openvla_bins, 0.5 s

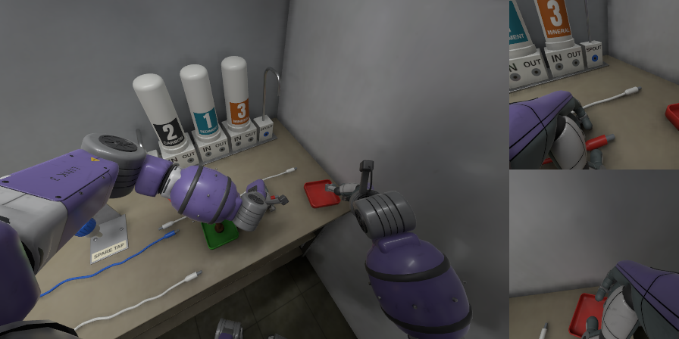R 227 47 545, -43 -8 90, 90 0 43, 15, tips 17 26 106, 17 68 108, 6 43 74, -10 40 66. L 52 100 669, 43 44 79, 31 75 -59, 20, tips 17 -22 106, 17 -71 108, 6 -44 74, -10 -41 66. Base. Head 14 52. Camera 590, 0 -61 -79

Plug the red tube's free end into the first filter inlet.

128 128 128 128 128 128 41 128 128 128 128 128 128 128 128 128 128 128 128 128 130 131 128 128 128 38 128 125 129 129 132 128 128 128 128 128 128 128 128 128 128 128 128
